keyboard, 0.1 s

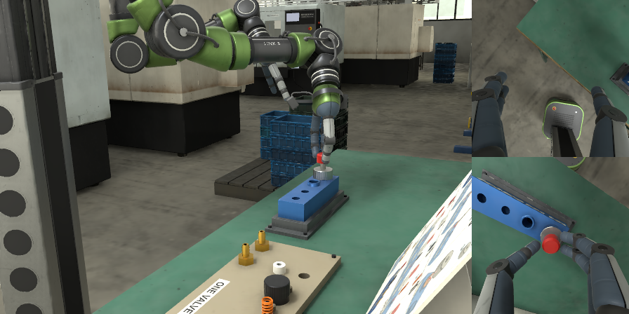R 186 278 1030, -3 100 -1, -4 1 100, 31, tips 0 -24 146, 12 23 147, -12 23 147. L 122 178 1344, 37 93 7, 9 4 -100, 126, tips 0 75 145, 12 -74 147, -12 -74 147. Base. Camera 397, -1 26 97, 100 3 0

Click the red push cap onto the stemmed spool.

R> r5 l1
